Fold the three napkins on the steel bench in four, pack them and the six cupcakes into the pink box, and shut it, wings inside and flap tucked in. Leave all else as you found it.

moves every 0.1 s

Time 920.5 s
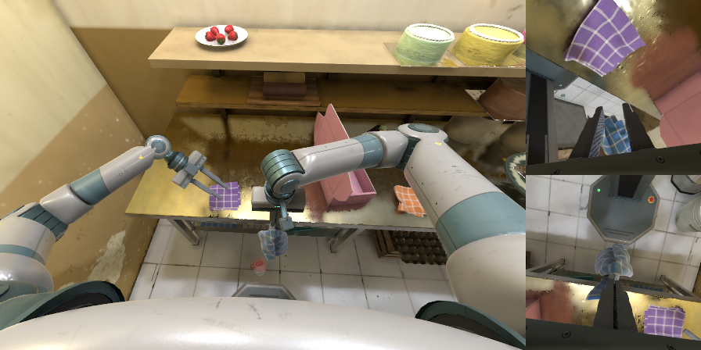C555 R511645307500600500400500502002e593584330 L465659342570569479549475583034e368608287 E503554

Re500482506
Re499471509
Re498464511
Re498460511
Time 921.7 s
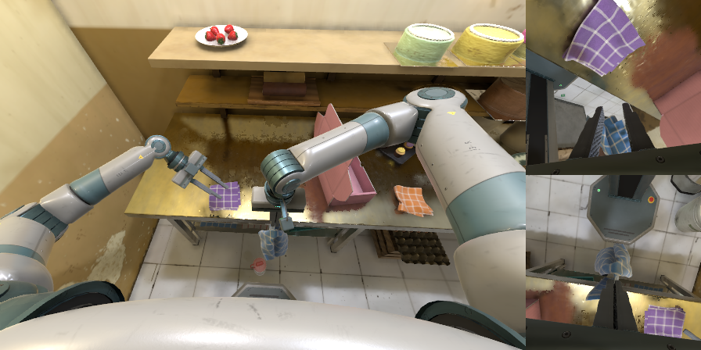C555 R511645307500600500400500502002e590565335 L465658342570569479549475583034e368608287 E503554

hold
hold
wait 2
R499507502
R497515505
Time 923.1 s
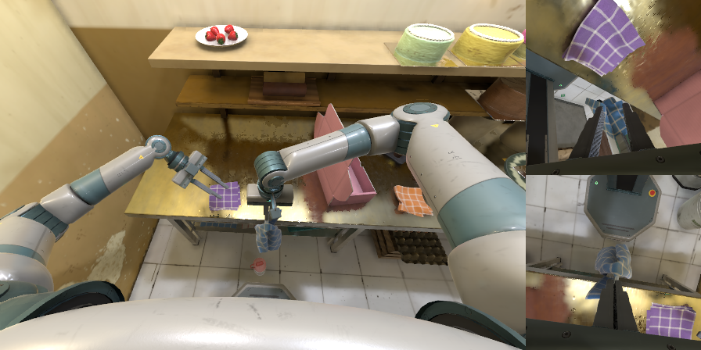C555 R507659319500600497400500502002e588574334 L465659342570569479549475583034e368609287 E503554

R498507530496500501500
R498506531496500500500
R498506531496500500500
R499506531497500500500
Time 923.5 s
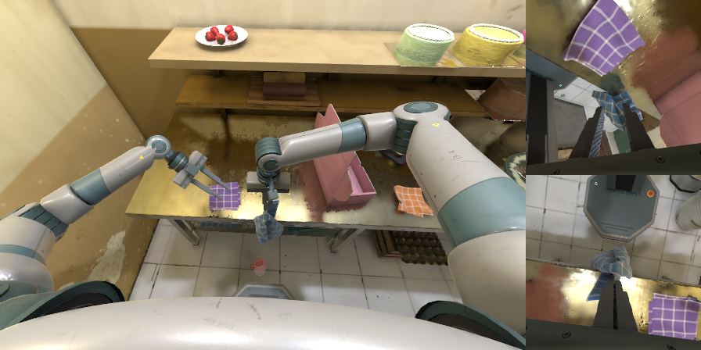C555 R506662329500600491400500502002e588573334 L465659342570569479549475583034e368609287 E503554

R500506530498500501500 L502499499
R501507530499500501500 L502499499501500500500
R502507529 L503499499502500500500
R502508529 L504499499505501501500
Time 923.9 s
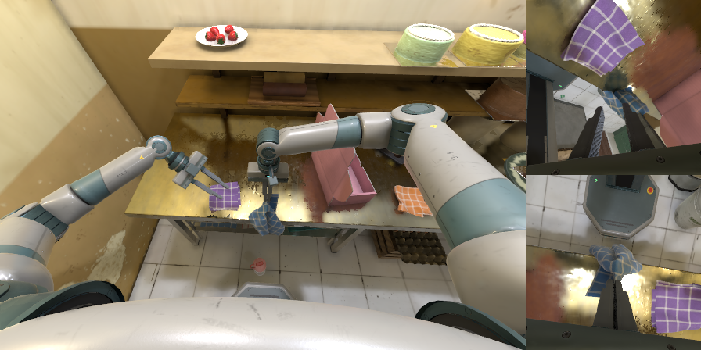C555 R506664340499599489400499502002e587574334 L466659342570569480549474583034e368609287 E503554

R501508530 L505499499507502503500
R501508530e490502502 L506500499510504504500
R502508531e490502502 L507500499513505505500
R502508532e489502502 L508501499516506506500
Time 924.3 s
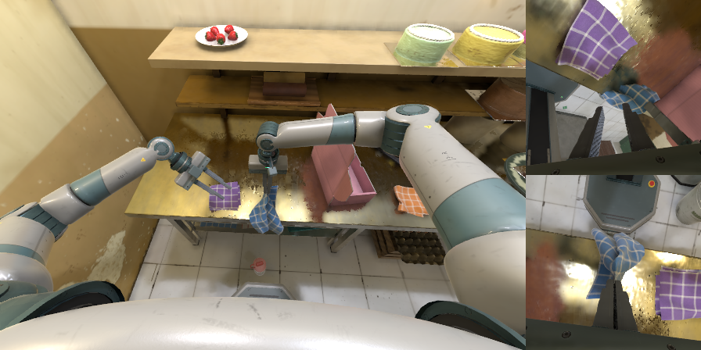C555 R506667350499599489400499502002e585575335 L468659342566574486554467577034e368608287 E503554

R503508533e487504502 L509501499518506507500
R502508532 L509501499519506507500
R502508532 L510501500520507507500
R502508531 L510501500521507508500
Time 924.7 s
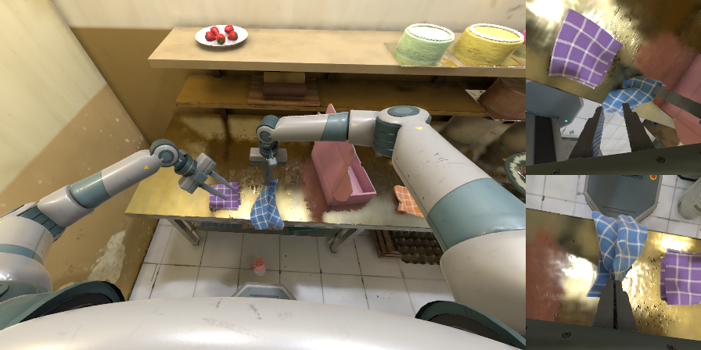C555 R506671362499599489400499502002e581576335 L470660342558581498563456564034e368608287 E503554

R502508531 L511501500521508508500
R502508529 L511500500522507508500
R501508528 L511501499521507508500
R502507526 L510501499521507508500
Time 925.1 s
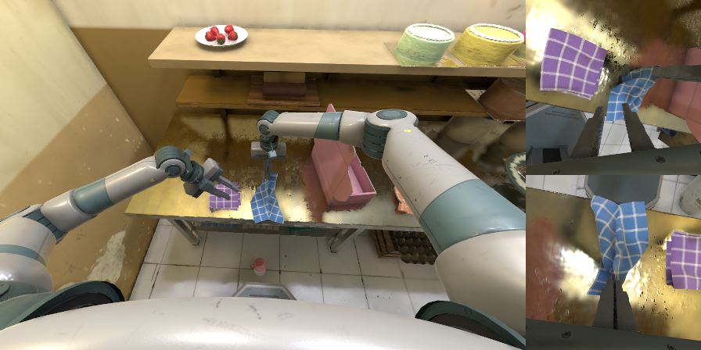C555 R506674372499599489400499502002e576578335 L474660342551585514573449546034e368609286 E503554

R501506524 L509501499519507507500
R502505522 L509501499518507506500
R502505519 L508500499516506506500
R502504516 L508500500514505505500
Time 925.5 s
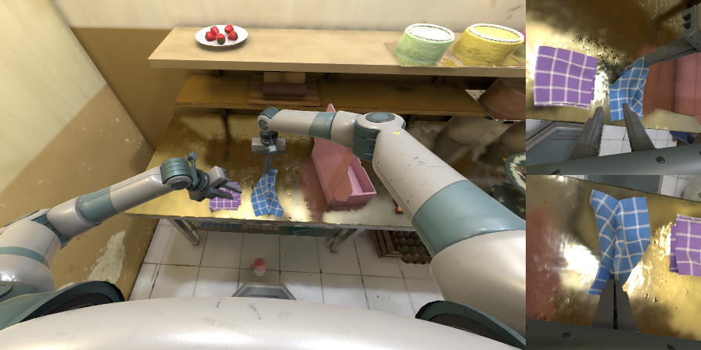C555 R506676380499599489400499502002e570580335 L476661342546584528580447529034e370612285 E503554

R502503513 L506499500511503504500
R501502510 L505499500509502503500
hold
L502500498503501501500
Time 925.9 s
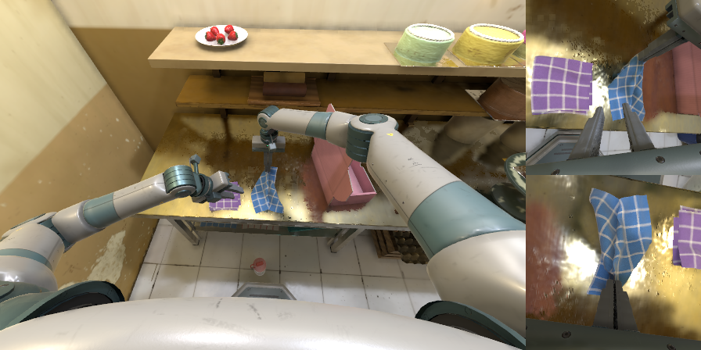C555 R507677383499599489400499502002e567581335 L478661343544583535582447522034e372615284 E503554

R501499500
hold
hold
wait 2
L505501499501501503504
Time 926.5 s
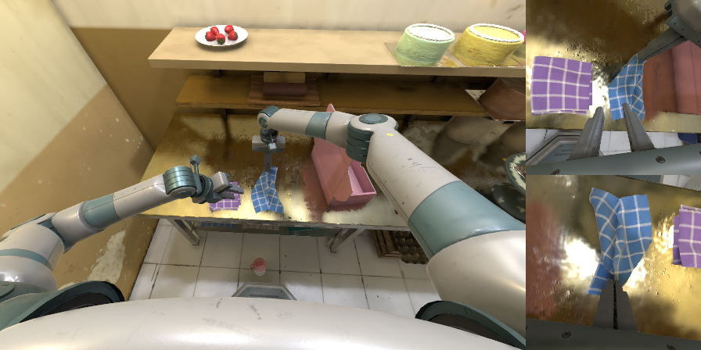C555 R507677383499599490400499502002e567581335 L478661343544583535582447521034e372615284 E503554

L510503499502502506507e514505514
L517505499503503509500
L520506499504504511504
L524507499504505513500
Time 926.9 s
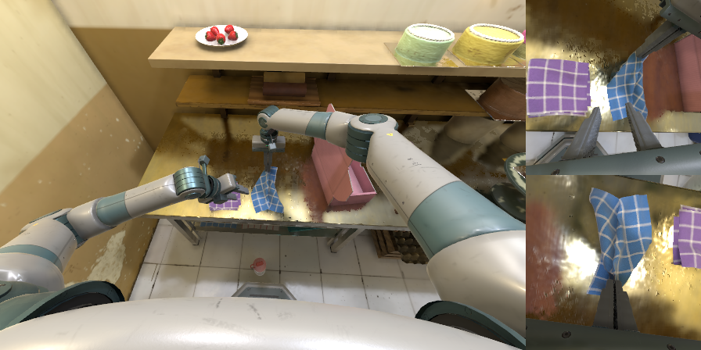C555 R507677383499599490400499502002e567581335 L482663343538585536587454518045e378618289 E503554

L525508499505505515503
L528509499505505516500
L529510498506505517504
L529511498506506517500
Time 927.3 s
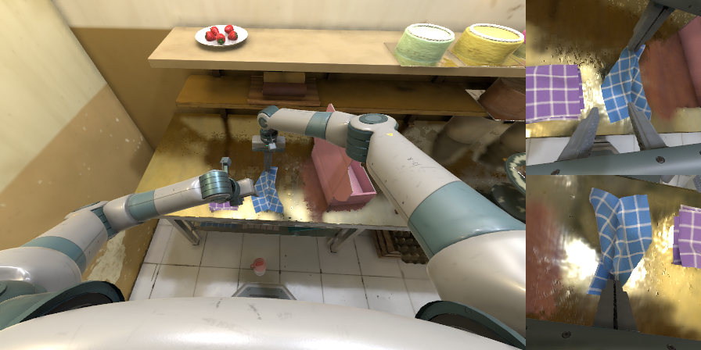C555 R506677383499599490400499502002e566581335 L490666343525589539595469510052e393623297 E503554

L529511498506506517503e553508526
L528512498505506516500e550500529
L527512499505505515504e547493532
Re495498501 L524514499505504513500e541488531
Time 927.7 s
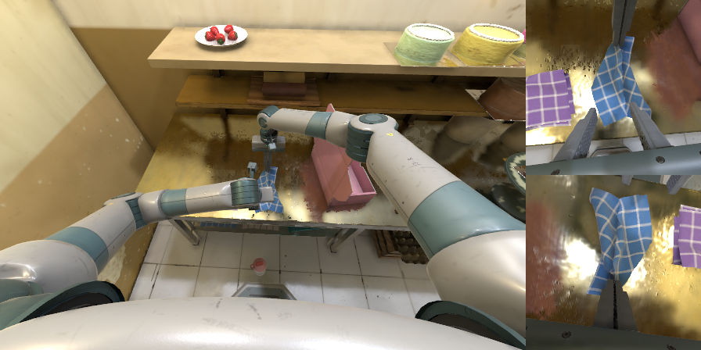C555 R506677383499599490400499502002e566581335 L500670342510589544599488502059e410625307 E503554

L521514499504504511503e536486528
L517515499503503508500e529485524
L514516499502502506500e522485521
L510519499e515486517
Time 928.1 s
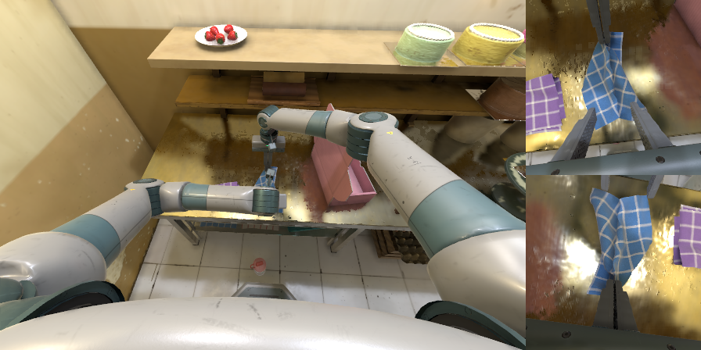C555 R506677383499599490400499502002e566580335 L506676343502588547600499498062e420620315 E503554

L507522499e510488513
L504524500e505494506
L503523499499500500503
L502519499
